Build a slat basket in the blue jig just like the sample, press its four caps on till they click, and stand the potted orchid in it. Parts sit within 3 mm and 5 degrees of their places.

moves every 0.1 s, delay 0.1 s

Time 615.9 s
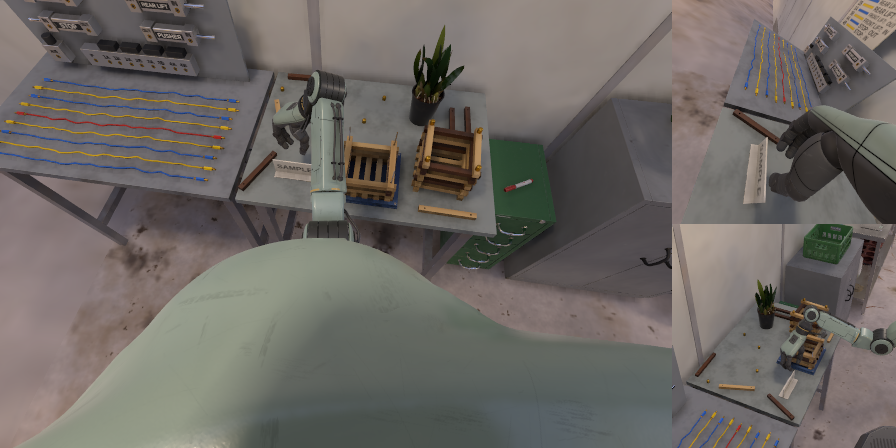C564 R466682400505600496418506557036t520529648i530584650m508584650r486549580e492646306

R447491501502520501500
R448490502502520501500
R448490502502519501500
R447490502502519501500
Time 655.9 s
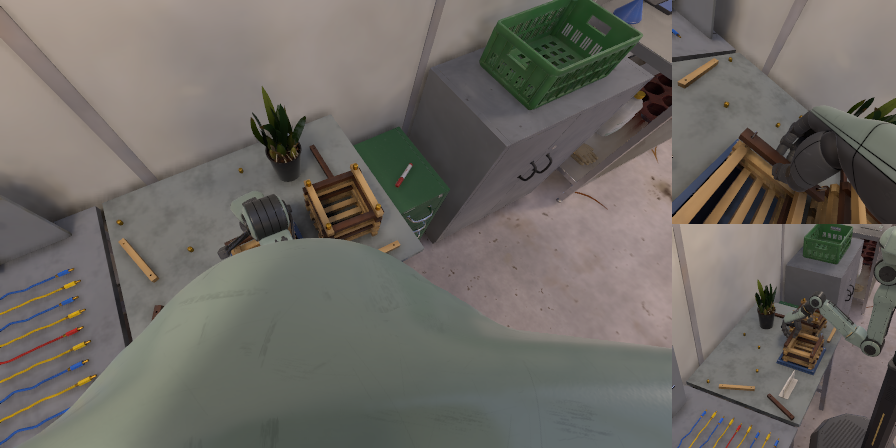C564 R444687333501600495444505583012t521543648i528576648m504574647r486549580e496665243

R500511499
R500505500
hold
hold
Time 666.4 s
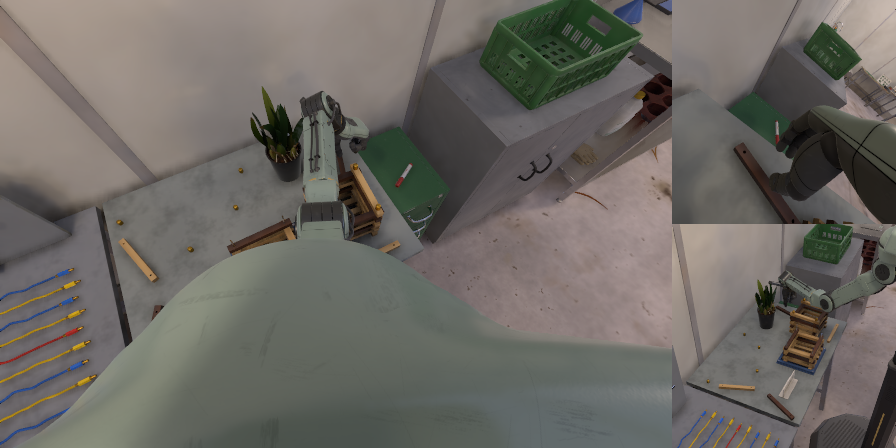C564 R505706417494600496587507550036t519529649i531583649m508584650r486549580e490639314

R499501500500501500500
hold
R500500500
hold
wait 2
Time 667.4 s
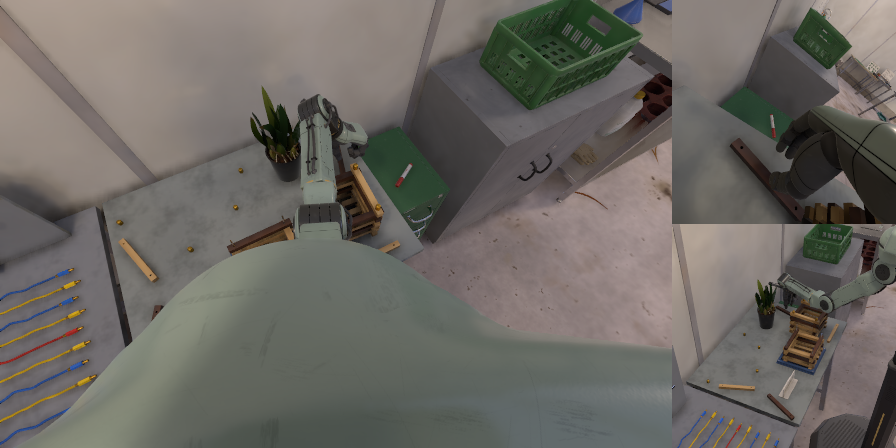C564 R504707413492600497592508539032t519531649i531582649m508582650r486549580e489640313

R497499482499513502500t500503499i500499500m500498500r500500499
R497500483499511502500t500508498i500496499m500495499r500500498
R497500487499509501500t500498500i500501500m500501500r500500501
R498500491499506501500t500502500i500499500m500499500r501500500
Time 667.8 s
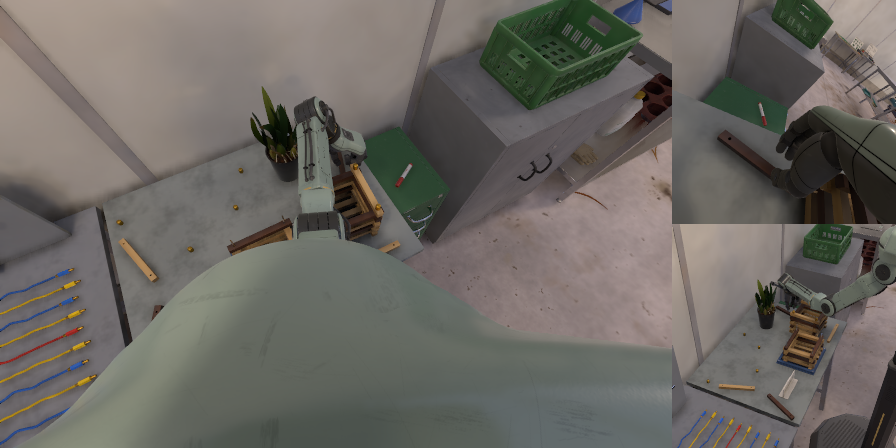C564 R503707406489599498597511524025t520536648i530580649m508579649r486548579e489642310

R499500496499503501500t500494502i500501501m500502501r500500502
R500500499
Rt500496501
hold
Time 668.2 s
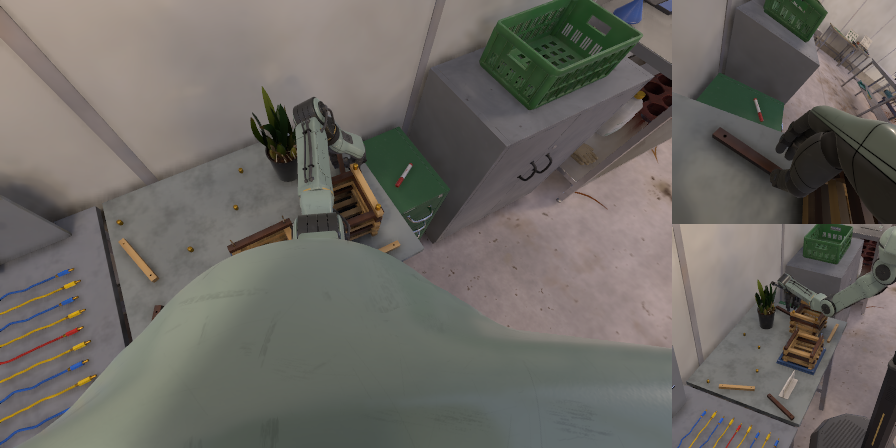C564 R502707404488599498598512518027t520534649i530580650m508580650r487548580e489643309

hold
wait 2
R500510500
R500520500
R500522500
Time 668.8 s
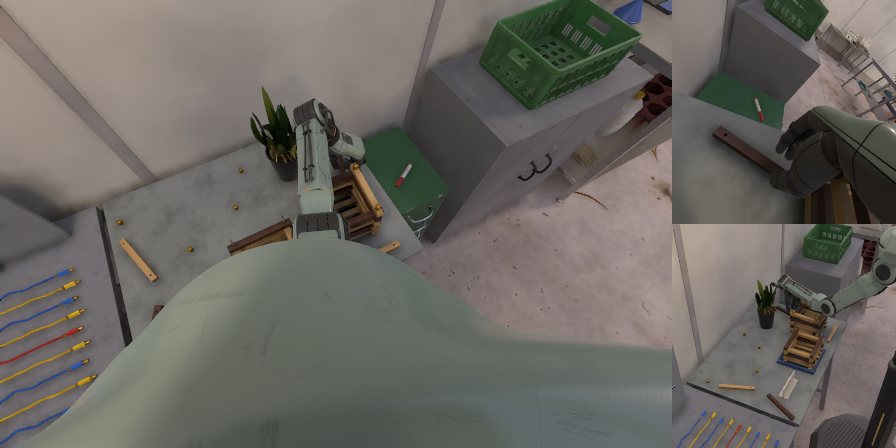C564 R502708404488599498598512518029t520532649i530580650m508580650r486548580e488643310

R500518500
R500511500
hold
R500500499
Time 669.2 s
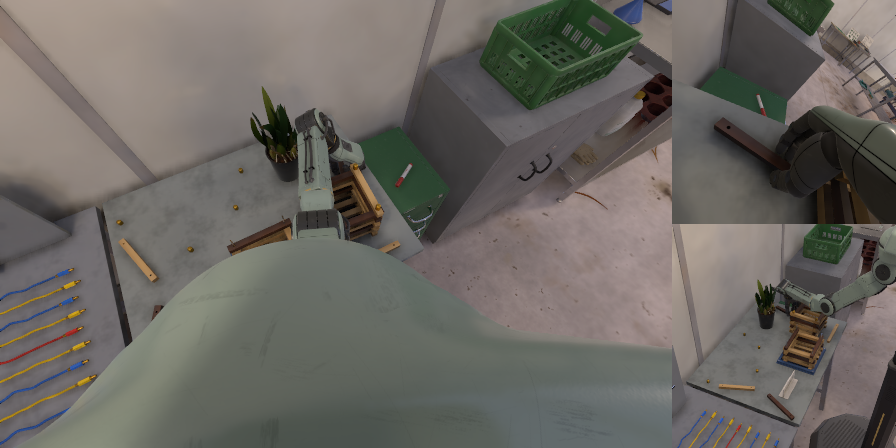C564 R502716404488599498598512518029t520532649i530580650m508580650r486548580e488642311

hold
Rt501509500i497496500m498496501
Rt501515497i498492498m498492497
Rt502516497i498492498m498492497
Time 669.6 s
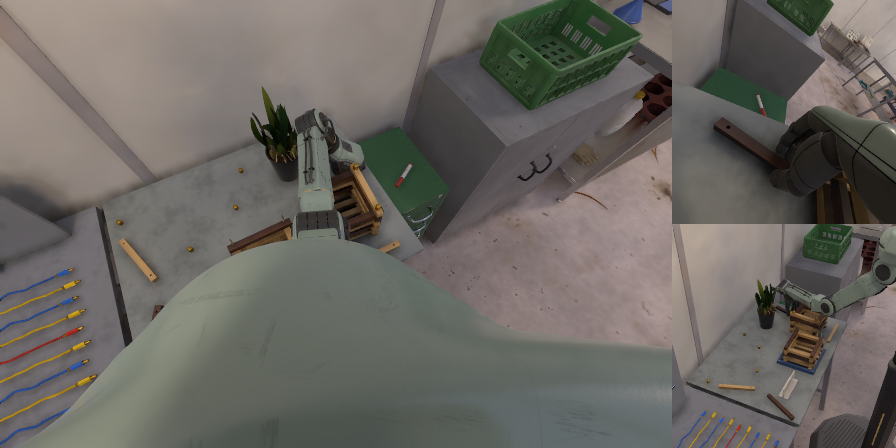C564 R502716404488599498598512518027t520533649i530579650m508579650r486548580e488642311

R500500500t502516496i500492498m499492497
Rt502517495i500492498m499492497
hold
Ri500491497
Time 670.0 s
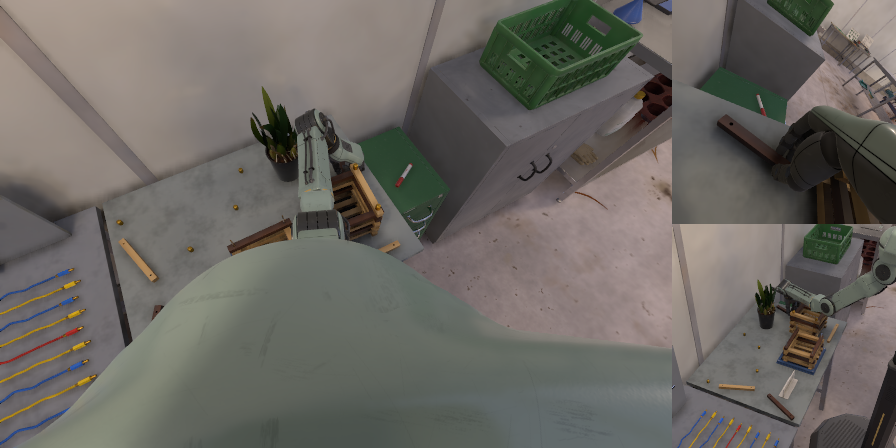C564 R502716404488599498598512518013t521542648i529575649m505574649r486548580e488642311

hold
Rt501516495
Rm500493497
hold
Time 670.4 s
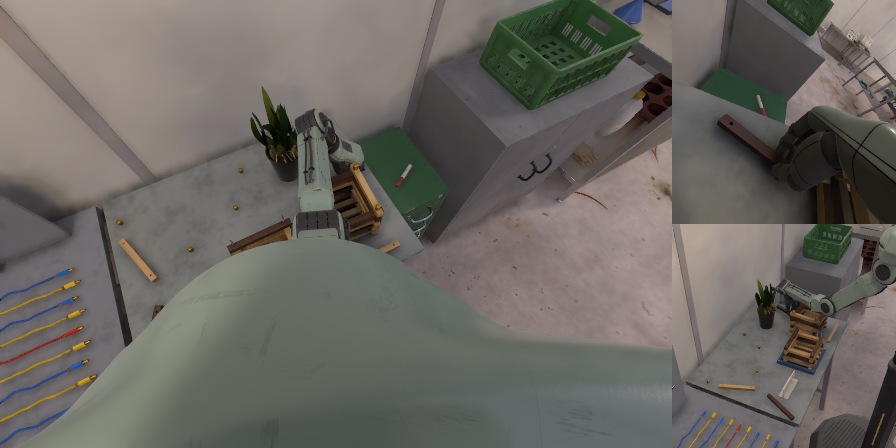C564 R502716404488599498598512518013t521542648i529575649m505574648r486548580e488642311

hold
R502486501
R506472503500501500500
R518466508500503500500
R530467513500505501500
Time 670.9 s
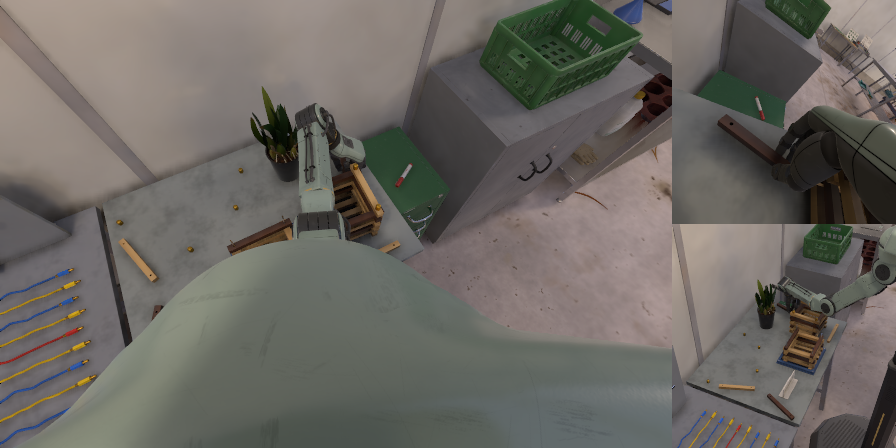C564 R503710404488599498598512517013t521542648i529575649m504574648r486548580e489642310

R537467515500505501500
R539468514500506501500
R538467507500507501500
R536464497500507501500
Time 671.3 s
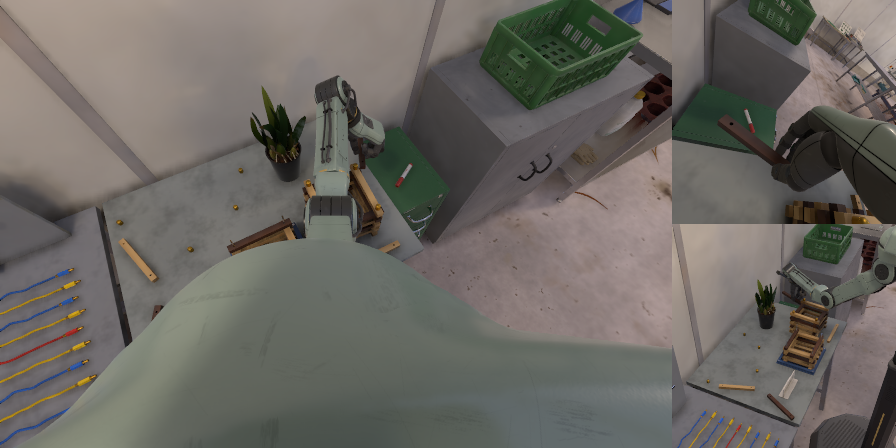C564 R518696410486599500599514509013t521542648i529575649m504574648r486548580e495636317

R533464485500506501500
R530466476500506501500
R526469470500506501500
R523470468500506501500
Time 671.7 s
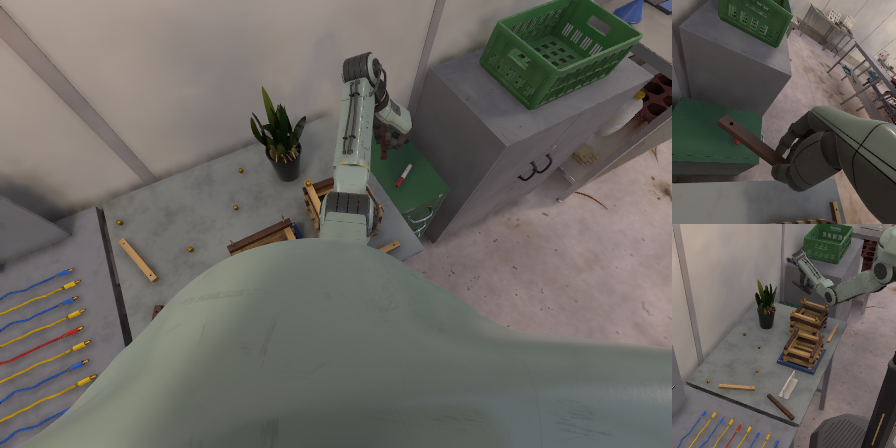C564 R531682407485599501599515501013t521542648i529575649m504574648r486548580e503637316

R518476472500505501500
R513482479499504501500
R507491488
hold
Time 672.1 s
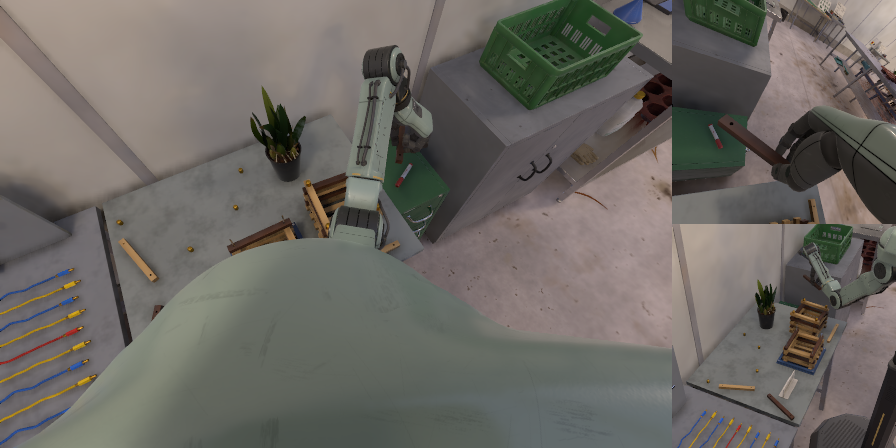C564 R541670395483598504598517493013t521542648i529575649m504574648r486548580e507641312

hold
hold
B500500501
B496500505
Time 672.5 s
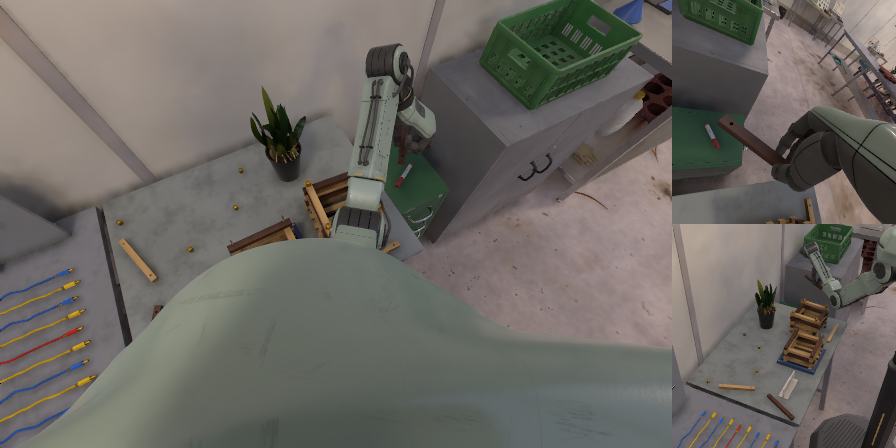C564 R542669392483598503598517492013t521542648i529575649m504574648r486548580e507641311

B489500513
B480500520
R499498498 B472500527
R499498497 B466499533
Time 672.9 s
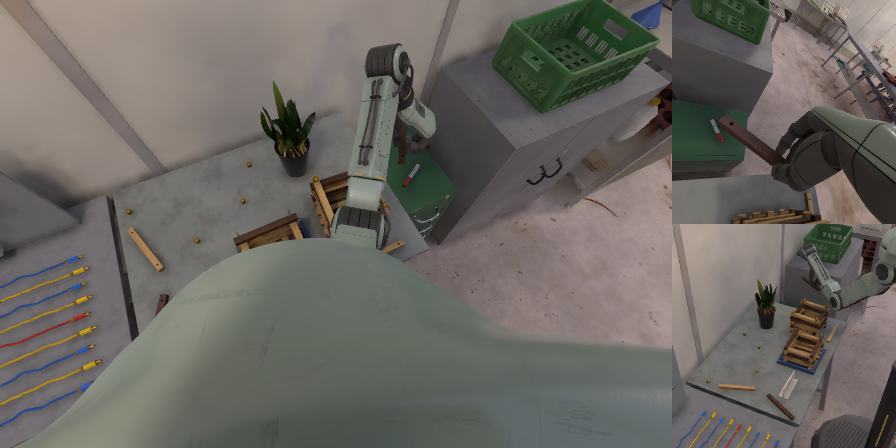C564 R542669392483598502598517491013t521542648i529575649m504574648r486548580e506640309

R500498498501500500500 B460499541
B455499546
R500500500 B451499552
B448498557
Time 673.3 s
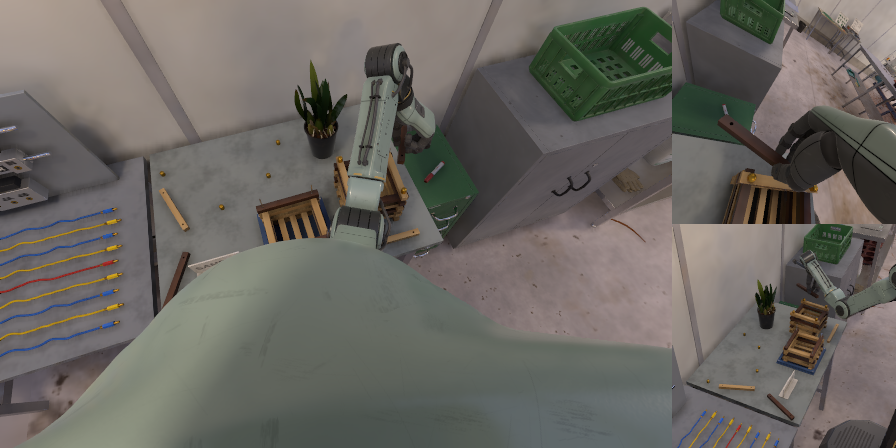C564 R542669393483598503598517492013t521542648i529575649m504574648r486548580e507641311

B446498561
R499499499 B447498561
B448498561
B451498558
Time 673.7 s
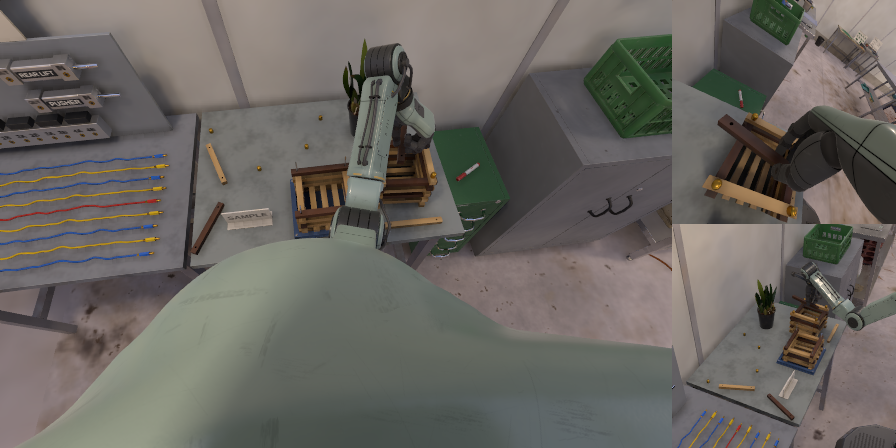C564 R542668393483599503598517492013t521542648i529575649m504574648r486548580e506641309

B454498555
R501500500 B458499550
B464499543
B471499535
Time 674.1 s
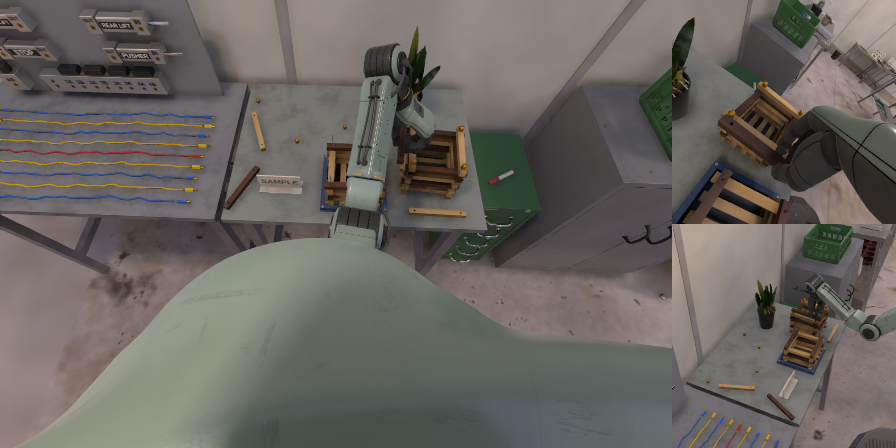C564 R541668393483599503598517492013t521542648i529575649m504574648r486548580e507641312

R501501502 B478500527
B486500516
R502501501 B494500509
hold
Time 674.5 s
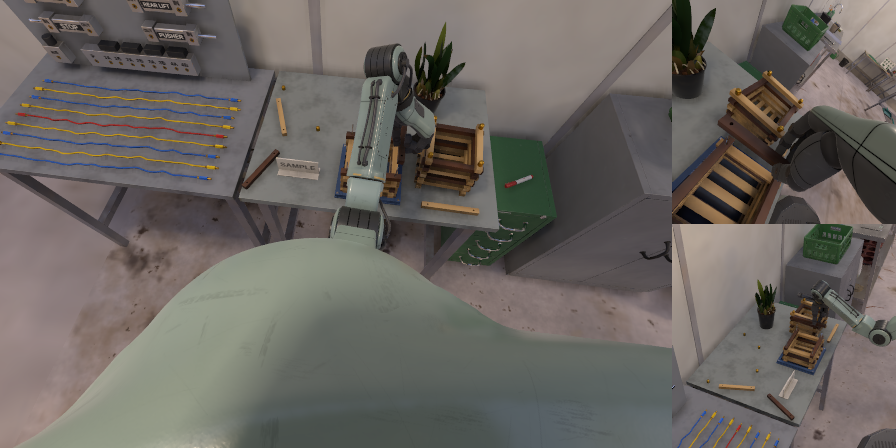C564 R542668393483599503598517492013t521542648i529575649m504574648r486548580e507641312

hold
hold
hold
hold
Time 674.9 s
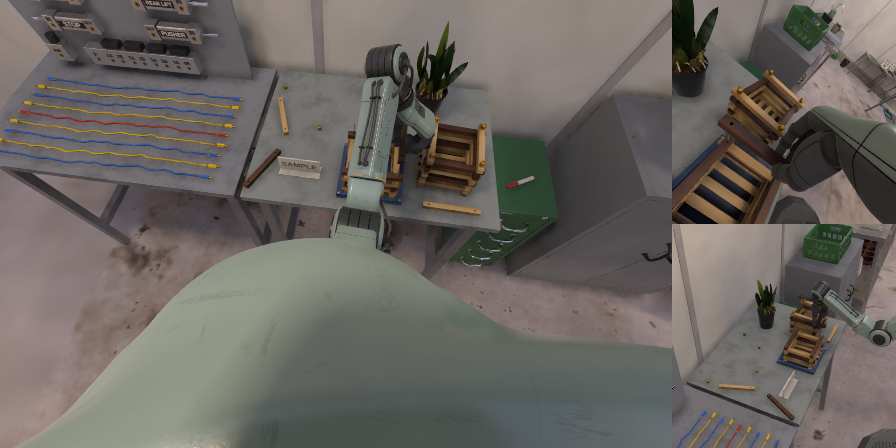C564 R542669392483598503598517492013t521542648i529575649m504574648r486548580e507641311

R500500500
hold
hold
hold
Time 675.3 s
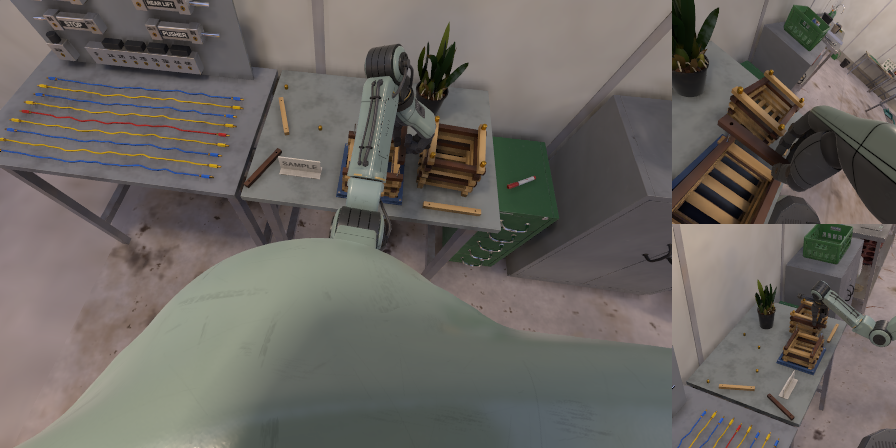C564 R542669393483598503598517492013t521542648i529575649m504574648r486548580e507641311

R498504501
R496508502
R495509502500499500500
R496506502
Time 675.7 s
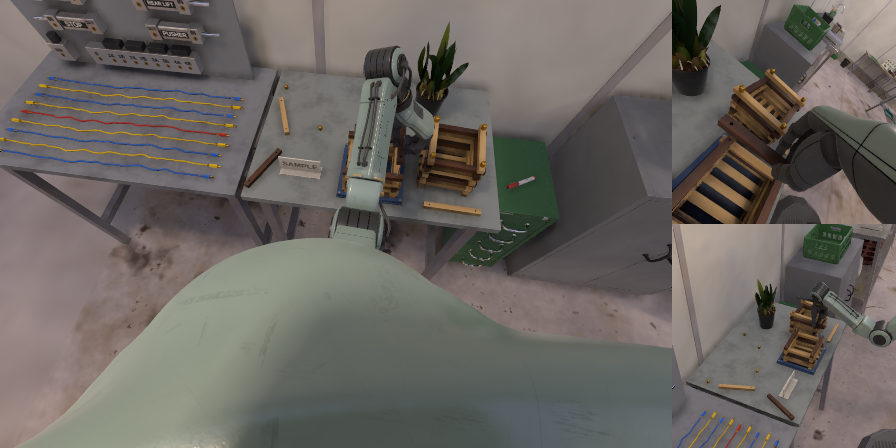C564 R541670393483598503598517492013t521542648i529575649m504574648r486548580e506641311

hold
hold
hold
hold
hold
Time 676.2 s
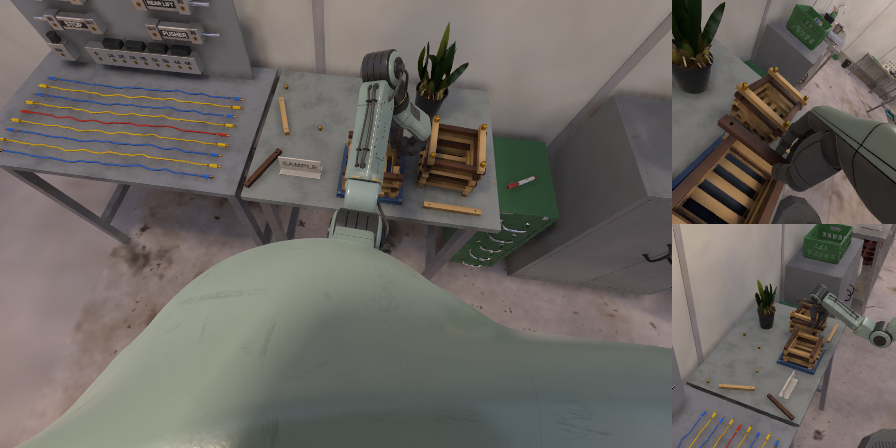C564 R540672394483598503598517492013t521542648i529575649m504574648r486548580e506641311

hold
R500500500
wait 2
R502504497500500497500
R504508494500500495500
R503510494500500496500
R502509497500500497500
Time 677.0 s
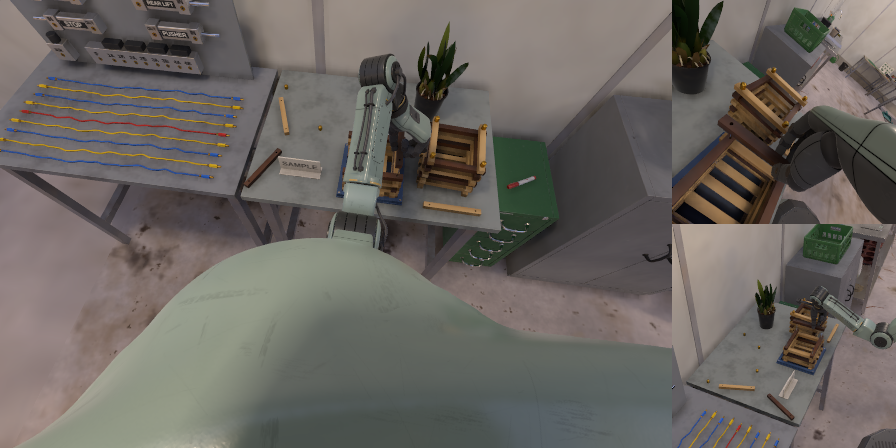C564 R541673393486599503599514492013t521542648i529575649m504574648r486548580e505643309

R502509498
R501509499
R500506500
hold
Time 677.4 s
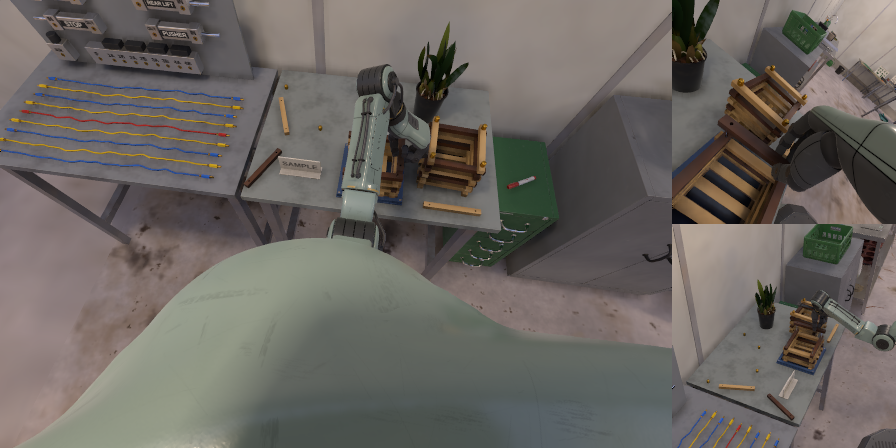C564 R542678391489599503599511492013t521542648i529575649m504574648r486548580e505644307

hold
R500511500
R500521500
R500521500
